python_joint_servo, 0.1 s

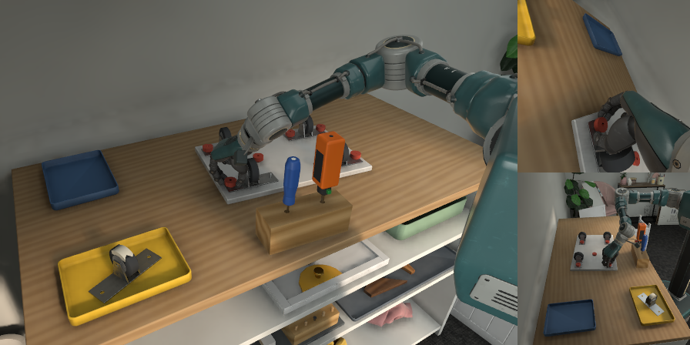R joints 91 40 -106 101 48 -64 62, 608 -120 36, 3 -21 -98, 99 17 0, 27, tips 15 26 124, 24 68 125, 6 68 125, -10 40 66, -21 39 59. Torso joints 615. Base. Camera 129 501 557, 46 -71 -54, -83 -55 3
arm.servo_j([1.595, 0.703, -1.855, 1.771, 0.836, -1.119, 1.088])
arm.gripper.move(0.027)
arm.move_thumb(0.015, 0.026, 0.124)
arm.move_index(0.024, 0.068, 0.125)
arm.move_middle(0.006, 0.068, 0.125)
arm.move_ring(-0.010, 0.040, 0.066)
arm.move_little(-0.021, 0.039, 0.059)
torso.move(0.615)
base.move(0.000, 0.000, 0.000)

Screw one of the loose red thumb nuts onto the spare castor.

arm.servo_j([1.596, 0.703, -1.856, 1.771, 0.836, -1.119, 1.085])
arm.gripper.move(0.009)
arm.move_thumb(0.015, 0.034, 0.124)
arm.move_index(0.024, 0.064, 0.125)
arm.move_middle(0.007, 0.064, 0.125)
arm.move_ring(-0.011, 0.040, 0.066)
